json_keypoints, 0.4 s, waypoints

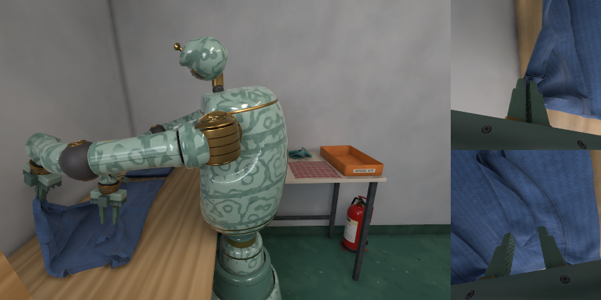R 497 48 876, 15 10 -98, -99 1 -15, 34. L 700 72 1000, 44 -12 -89, -84 30 -46, 4. Base. Camera 34 728 1357, 2 -95 -31, -100 -1 -4
{"right": {"points": [479.4, 35.6, 993.9, 523.9, 47.4, 879.8, 470.1, 48.1, 871.8]}, "left": {"points": [646.7, 86.1, 1106.9, 689.8, 75.3, 994.8, 709.5, 68.2, 1005.5]}, "base": [0.0, 0.0, 0.000]}

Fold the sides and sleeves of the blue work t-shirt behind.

{"right": {"points": [482.8, 42.9, 952.1, 526.4, 51.8, 837.4, 472.9, 58.2, 830.4]}, "left": {"points": [646.6, 85.9, 1107.0, 689.2, 75.2, 994.6, 710.1, 67.7, 1006.0]}, "base": [-0.1, 0.1, 0.000]}
